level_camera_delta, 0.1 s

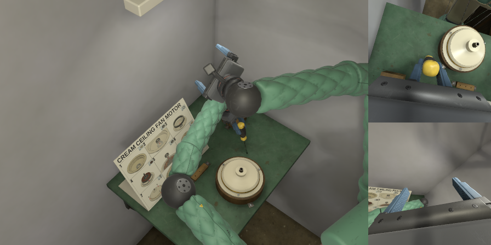R 39 775 782, -36 31 88, 52 -72 46, 110. L 192 1368 984, 38 88 -29, -62 0 -79, 32. Camera 2392, -4 80 60, 100 4 0

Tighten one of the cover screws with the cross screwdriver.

R500500500 L500505501511500515488
